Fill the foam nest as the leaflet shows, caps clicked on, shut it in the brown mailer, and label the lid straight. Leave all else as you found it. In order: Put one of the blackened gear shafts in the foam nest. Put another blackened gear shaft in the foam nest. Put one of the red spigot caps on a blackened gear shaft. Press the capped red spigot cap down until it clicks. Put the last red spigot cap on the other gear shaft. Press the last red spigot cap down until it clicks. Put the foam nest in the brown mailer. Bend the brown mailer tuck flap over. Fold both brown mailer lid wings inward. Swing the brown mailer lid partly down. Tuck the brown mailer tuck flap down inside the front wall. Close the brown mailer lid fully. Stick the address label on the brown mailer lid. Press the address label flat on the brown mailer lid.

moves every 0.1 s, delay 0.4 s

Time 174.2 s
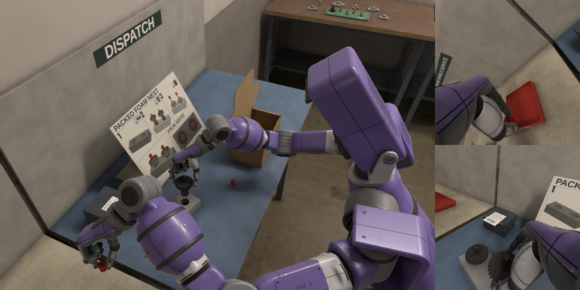C542 R471712439493591459402500518037t515509625i515578625m506545563r490543556e562704477 L434680347497592461600501495005t516468624i516441625m506455562r490457556e510665318

R501504501501500500500t501524497
R501509502
R501510501
R500508500
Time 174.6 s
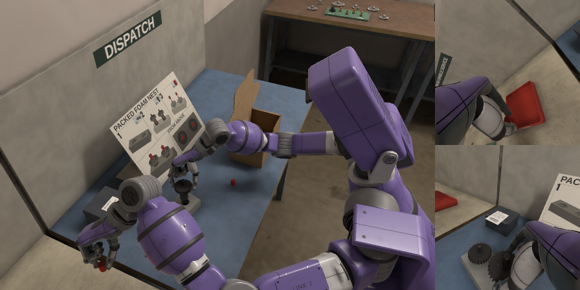C542 R471715437493591459402500518037t515509625i515578625m506545563r490543556e561705477 L434680347497592461600501495005t515468625i516441625m506455562r490457556e510665318

R500508500 Lt502491498
R500509500
R501512500
R501514501
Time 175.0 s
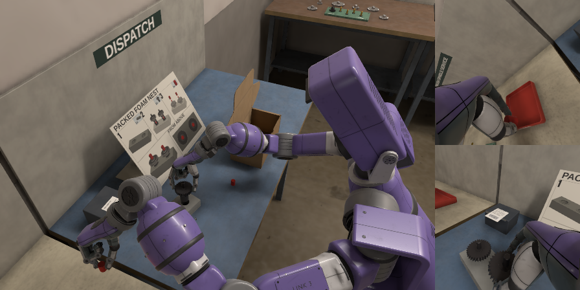C542 R471718437493591460402500518037t514509625i515578625m506545563r490543556e563706476 L434680347497592461600501495005t515468625i516441625m506455562r490457556e510665318

R500515501
R500513500
R500507500
hold
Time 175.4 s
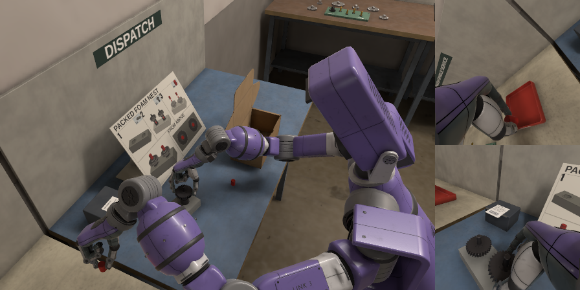C542 R471723437493591460402500518037t514509625i515578625m506545563r490543556e564708476 L434680347497592461600501495005t516468625i516441625m506455562r490457556e510665318

hold
hold
R501503500t500512499i501488498
Rt499500500i499500500
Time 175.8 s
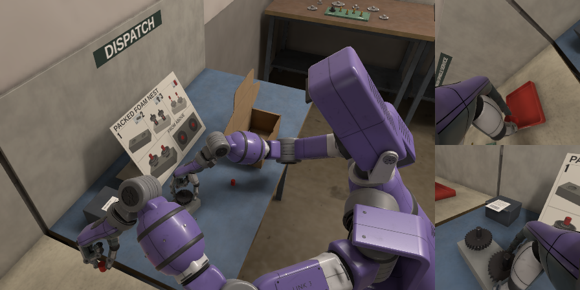C542 R471728437493591460402500517037t515509625i515578625m506545563r490543556e566711475 L434680347497592461600501495005t516468625i516441625m506455562r490457556e510665318

R500502500t500499500i500501500
R500502500t499498500i500501500
Rt500498500i501501500
Rt500497500i500502500
Rt500493500i500511500m500499504r500499504
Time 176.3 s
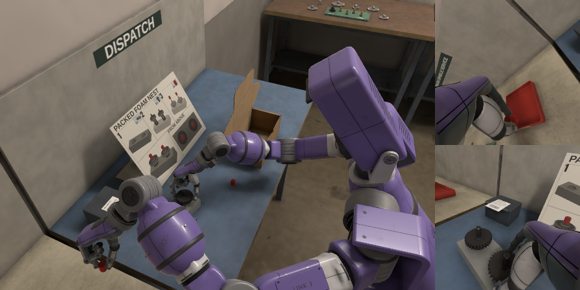C542 R471729437493591460402500518039t516508624i514580625m506545563r490543556e566711475 L434680347497592461600501495005t516468625i516441625m506455562r490457556e510665318

Rt500495500i500510500m500498507r500499505
Rt500498500m500498508r500499505
Rt500501500m500500506r500499505
Rm500501505r500499505
